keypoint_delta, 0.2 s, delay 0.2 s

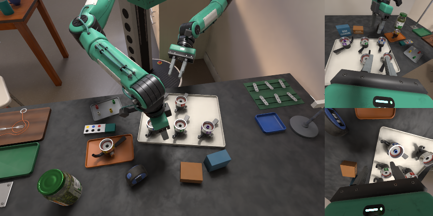R -1 548 331, 18 98 5, -32 1 95, 66. L 55 508 574, -31 48 -82, -93 0 36, 34. Camera 655, 0 79 61, 100 0 0

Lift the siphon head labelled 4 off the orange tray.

R407493481482503494479503493 L500500500
